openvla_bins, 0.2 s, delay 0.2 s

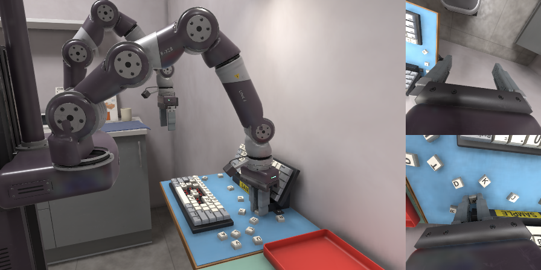R 154 200 693, 6 97 25, -56 -17 81, 19. L -146 -40 1049, 2 97 22, -44 -19 88, 94. Base. Camera 369, -2 -97 -22

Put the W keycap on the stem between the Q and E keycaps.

127 120 126 128 128 128 37 128 128 128 128 128 128 255 128 128 128
